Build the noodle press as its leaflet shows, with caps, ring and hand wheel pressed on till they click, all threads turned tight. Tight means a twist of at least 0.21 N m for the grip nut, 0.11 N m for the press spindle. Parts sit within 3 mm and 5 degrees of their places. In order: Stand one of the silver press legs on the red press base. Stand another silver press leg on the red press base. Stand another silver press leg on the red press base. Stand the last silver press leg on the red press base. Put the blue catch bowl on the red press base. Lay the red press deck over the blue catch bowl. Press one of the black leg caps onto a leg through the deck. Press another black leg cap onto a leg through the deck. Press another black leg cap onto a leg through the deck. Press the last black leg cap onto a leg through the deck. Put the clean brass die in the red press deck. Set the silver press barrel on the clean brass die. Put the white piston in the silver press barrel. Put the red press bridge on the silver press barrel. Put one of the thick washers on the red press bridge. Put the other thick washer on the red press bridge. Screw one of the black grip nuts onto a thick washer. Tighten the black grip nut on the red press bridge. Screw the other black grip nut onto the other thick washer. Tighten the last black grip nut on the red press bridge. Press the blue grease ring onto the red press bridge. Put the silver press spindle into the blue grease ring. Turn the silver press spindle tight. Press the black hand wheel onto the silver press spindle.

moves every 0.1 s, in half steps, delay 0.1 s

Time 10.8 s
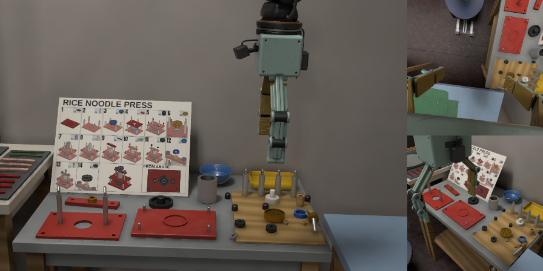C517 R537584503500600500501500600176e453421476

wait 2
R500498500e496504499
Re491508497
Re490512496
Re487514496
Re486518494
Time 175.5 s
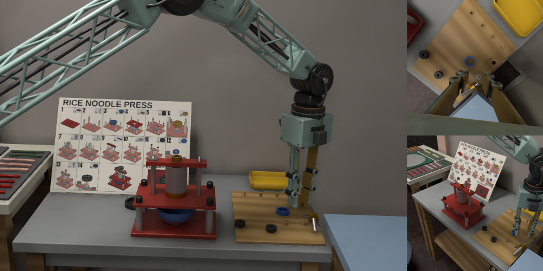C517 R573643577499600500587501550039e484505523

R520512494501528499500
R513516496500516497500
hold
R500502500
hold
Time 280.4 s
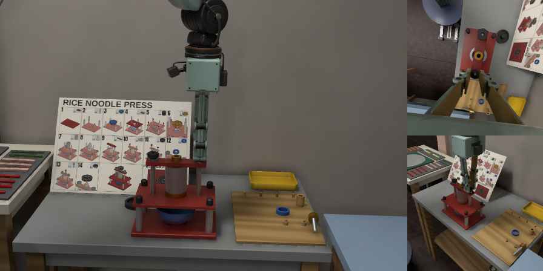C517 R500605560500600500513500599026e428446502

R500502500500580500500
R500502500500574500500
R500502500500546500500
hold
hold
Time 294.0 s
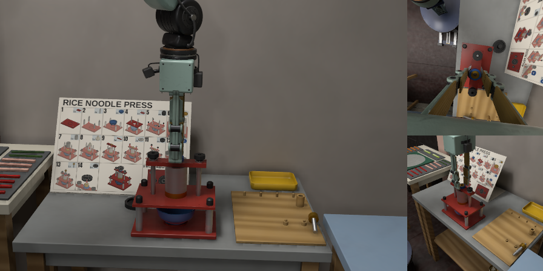C517 R485603560500600500502500600048e418441500

R538448507500484500500
R565472508499472501500
R588504510499462501500
R601530512499456501500
R599540510500456500500
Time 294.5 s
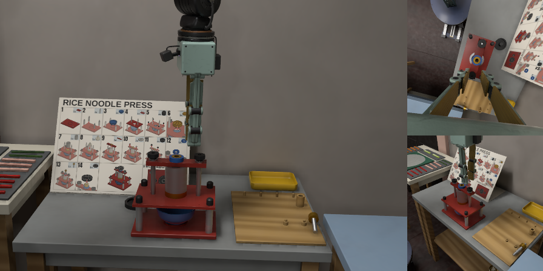C517 R501597562499600500477500597038e428446502

R601546512501456496500
R599546510501456496500
R599544510501456496500
R601546512501456496500
R601546512501456496500
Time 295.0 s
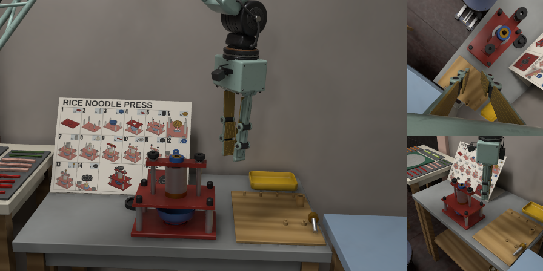C517 R528608565498600499439499579038e450462509

R599546510501456496500
R601546512503456494500
R599546510503456494500
R601544512501456496500
R601546512501458496500
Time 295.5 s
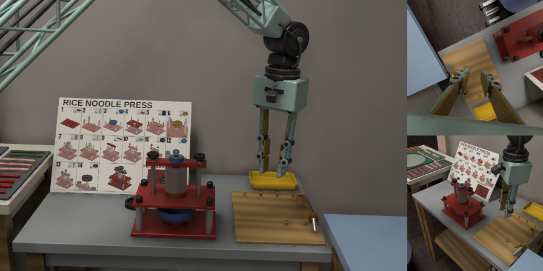C517 R554619568498600499412498547038e470481515

R595550512503458494500
R586552509503462494500
R571554508503470494500
R551554505501478496500
R530542504500488494500
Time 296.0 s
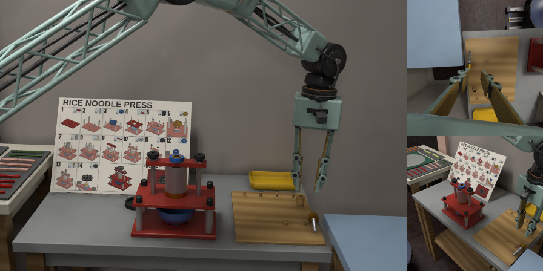C517 R577632570498600500401498515038e485502518

R514534503500494494500
R503516500
hold
hold
R501500501501500499500
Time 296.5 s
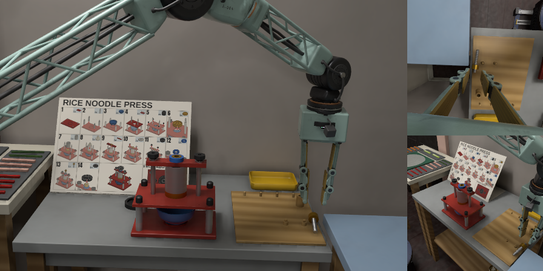C517 R579638570500600499401500511038e486504519

hold
R500500500
hold
hold
hold
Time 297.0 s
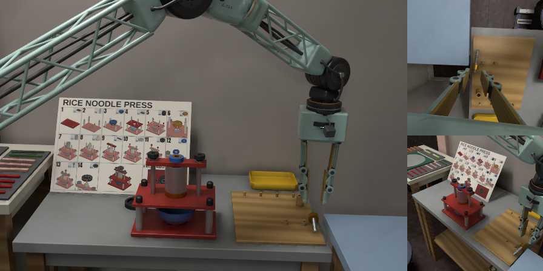C517 R579638571500600500401500511038e486504519

R500514500
R501532499
R501546499
R501548499
R500542500
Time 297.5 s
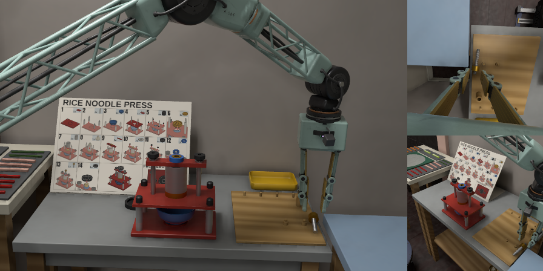C517 R580647570500600500401500511038e488508520

R500528500
R500510500
R500504500
hold
R500500500500502500478
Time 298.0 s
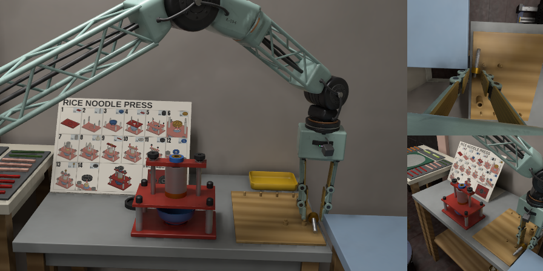C517 R580651570500600500401500511038e489510520

hold
hold
hold
hold
hold
